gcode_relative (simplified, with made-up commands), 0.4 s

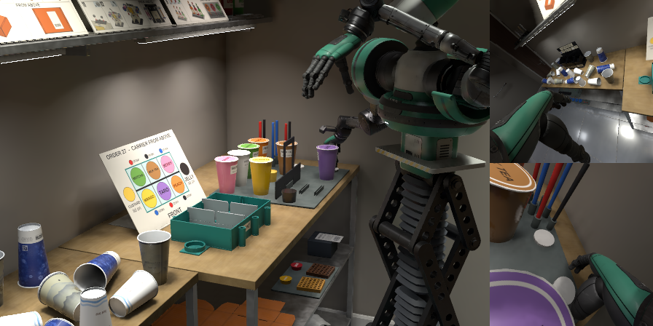R -162 -817 48, 0 -1 -100, -2 -100 1, 76, tips 15 1 124, 24 92 126, 6 92 125, -9 40 66, -21 39 60. L 412 179 530, 0 0 -100, -100 0 0, 96, tips 15 12 123, 21 -106 124, 4 -106 125, -13 -107 122, -28 -104 102. Base. Camera 1138 1480 754, -35 -90 -26, -93 37 -1

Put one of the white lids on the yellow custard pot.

T1 G91 G1 X-1.4 Y0.2 Z-26.4 A0.2 B0.4 C0.0 S76.1
